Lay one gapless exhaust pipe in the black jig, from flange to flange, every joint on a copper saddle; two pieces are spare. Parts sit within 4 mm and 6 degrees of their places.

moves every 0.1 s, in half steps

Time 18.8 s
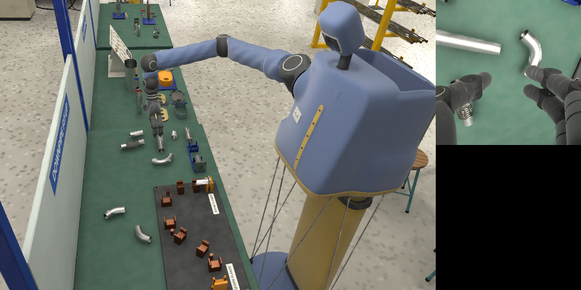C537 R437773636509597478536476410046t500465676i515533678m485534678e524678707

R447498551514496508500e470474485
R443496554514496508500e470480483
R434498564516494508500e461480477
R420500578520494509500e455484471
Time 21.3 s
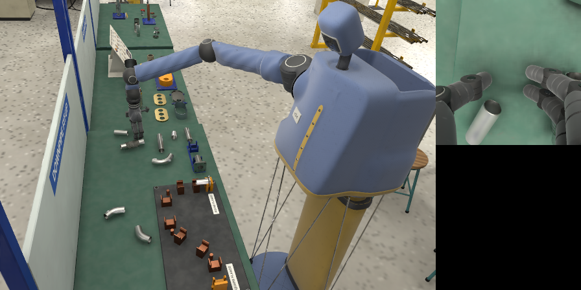C537 R405803670500600500543500410046t500465676i515534678m485533678e505680692

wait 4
Rm500501501
hold
hold
R502478498
R498458498500502500500
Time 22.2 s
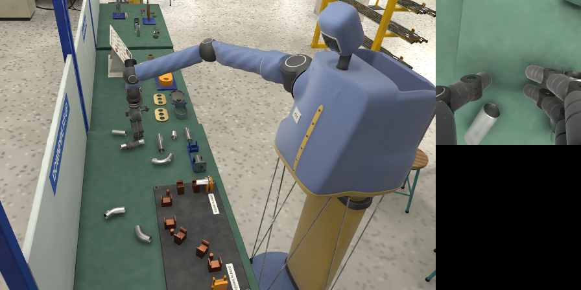C537 R405801670499600500543500410046t500465676i515534678m485534679e506680693

R484436496500512500500
R466430495500526500500
R434436492500544500500m500500499
R414454490500556498500e420492418
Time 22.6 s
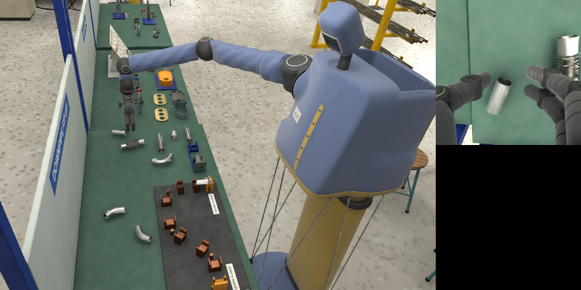C537 R395788669499600499521500402046t500465676i515534678m485534678e501677689

R412472486500552498500e413484406
R426482490502538500500e422478412
R450488493502520502500e438482430
R468490497502508502500e456488445
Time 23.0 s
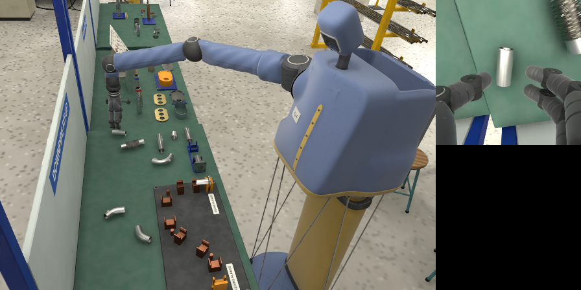C537 R380786668500600499497499400046t500465676i515534678m485534678e487672674

R486492500e469496463
hold
hold
R504498496
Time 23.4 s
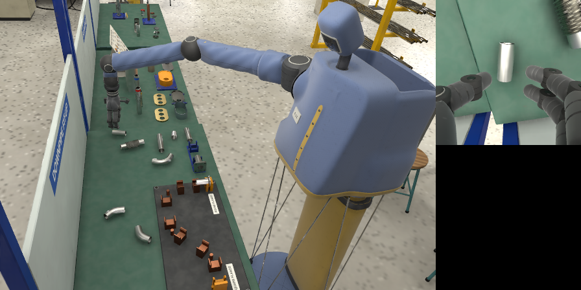C537 R379785668500600500497500400046t500465676i515534678m485534678e485671671

R504500496
R508514500
R512532506
R514550508500502500500
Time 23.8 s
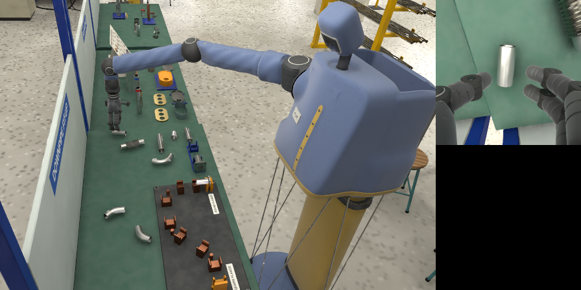C537 R379789669500600500497500400046t500465676i515534678m485534678e485672671

R512556504
R508550500
R504536498
R504524498
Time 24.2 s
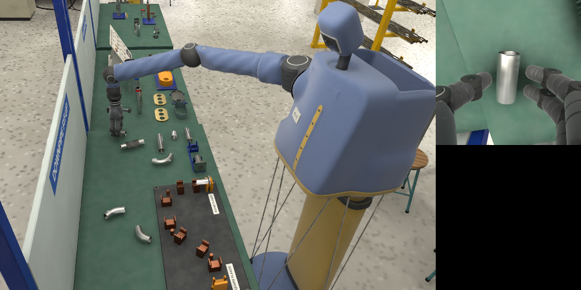C537 R381801669500600500496500400046t500465676i515534678m485534678e484678669

R504518500
R504508500
hold
hold
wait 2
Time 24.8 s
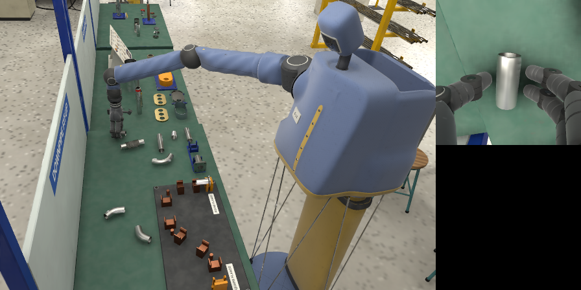C537 R381803669500600500496500400046t500465676i515534678m485534678e484680668

hold
R506496498
hold
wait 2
Rt500508500i500493500m500493500
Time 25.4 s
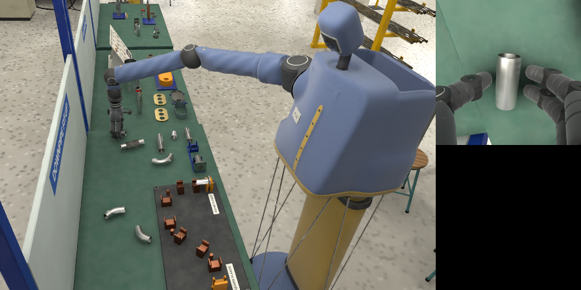C537 R381803669500600500496500400046t500465676i515533678m485534678e484680669

Rt500511500i500489500m500489500
Rt500511500i500489500m500489500
Rt500502500i500499500m500499500
Rt500508497i500496498m500496498
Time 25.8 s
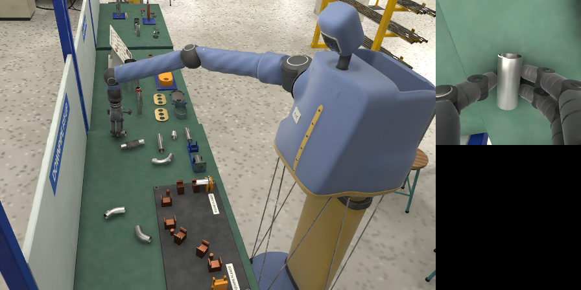C537 R381803669500600500496500400030t500474677i515526678m485526678e484680669

Rt500516493i500490496m500490496
Rt500518492i500487495m500487495
Rt500519493i500484495m500485495
Rt500518494
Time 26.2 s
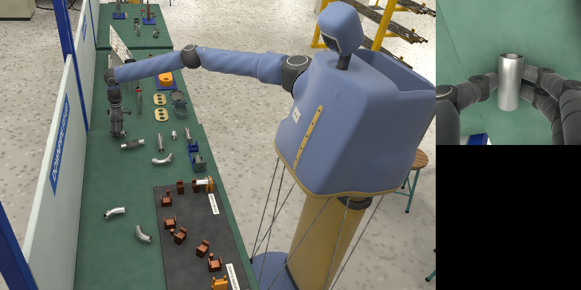C537 R381803669500600500496500400026t500477675i515525677m485525677e484680669

hold
hold
R504480498
R504462498
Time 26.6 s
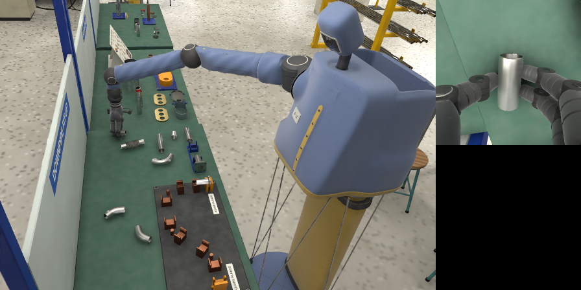C537 R381801669500600500496500400026t500476675i515525677m485525677e485679669

R506442496
R510426490
R523408479496500500500
R537398467492498500500e525454541
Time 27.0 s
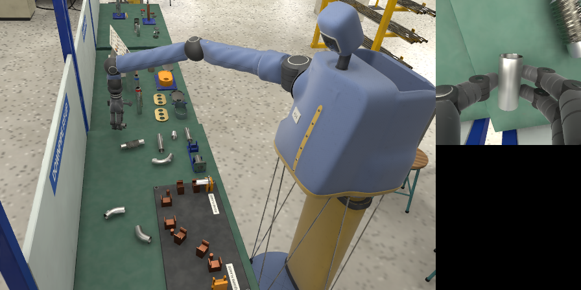C537 R384786667499600499496499400026t500476675i515525677m485525677e489672676

R559412444486494500500e533442551
R576436424484492498500e541448551
R590466412482492496500e547478549
R594488407480494497500e547500547
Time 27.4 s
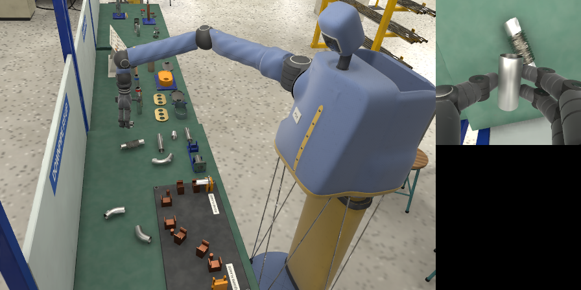C537 R399775651499599488502488401026t500476675i515525677m485525677e499662689

R594496407480494497500e543504541
R593500405480492497500
R593498403480492497500
R595500405480492497500
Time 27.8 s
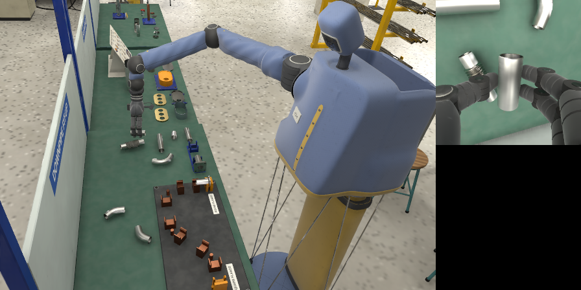C537 R418775631501597476506476403026t500476676i515525677m485525677e510663698

R595498405480492497500
R593498405480492497500
R593500405480492497500e527506519
R593500405478492497500e522504517
